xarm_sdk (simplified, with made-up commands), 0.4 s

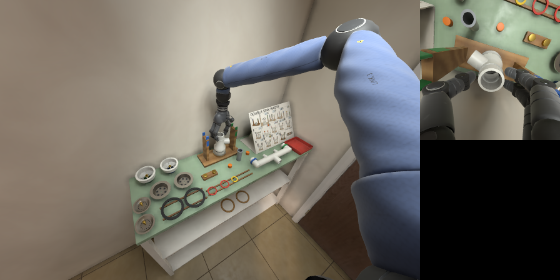R 861 -181 177, 0 1 -100, -56 83 1, 59, tips 0 -42 177, 15 40 178, -15 40 178. Base. Head -8 38. Camera 144 -17 716, 78 -10 -62, -13 -99 0
arm.set_servo_cartesian([861.3, -181.4, 176.9, 179.5, 0.4, -145.7])
arm.set_gripper_position(329)
arm.move_thumb(0.0, -41.5, 176.7)
arm.move_index(15.2, 40.1, 177.9)
arm.move_middle(-15.2, 40.0, 178.1)
base.move(0.0, 0.0, 0.0)
head.move(-7.6, 38.0)

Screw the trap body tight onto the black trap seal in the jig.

arm.set_servo_cartesian([862.1, -179.3, 178.0, 179.7, 0.1, -99.4])
arm.set_gripper_position(331)
arm.move_thumb(0.0, -41.7, 176.8)
arm.move_index(15.2, 40.9, 178.0)
arm.move_middle(-15.2, 39.7, 178.0)
head.move(-7.5, 38.0)
